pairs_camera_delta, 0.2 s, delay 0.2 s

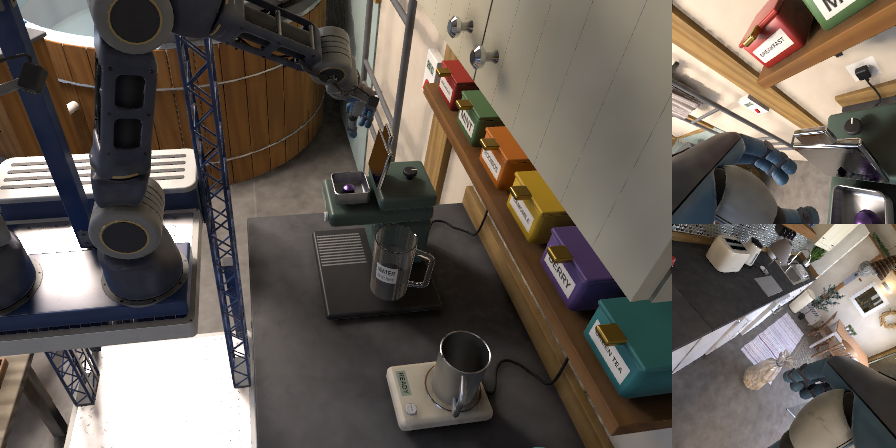R -354 17 522, -4 73 68, 15 67 -72, 81, tips 13 -10 103, 18 89 104, 3 90 105, -11 90 102. L 47 -197 1080, -4 73 68, -51 57 -65, 33, tips 13 -17 105, 20 -63 106, 5 -62 105, -9 -34 56. Camera 1851, 4 -74 -68

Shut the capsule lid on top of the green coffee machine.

R: position x=+0 y=+0 z=+0 rotation rx=+0.0 ry=+0.0 rz=+0.0 | L: position x=+66 y=-2 z=-13 rotation rx=+0.0 ry=-0.1 rz=+0.1 grip=+1 thumb thumb_x=-1 thumb_y=+0 thumb_z=+0 index index_x=+0 index_y=-1 index_z=+0 middle middle_x=+0 middle_y=-1 middle_z=+0 ring ring_x=+0 ring_y=+0 ring_z=+0
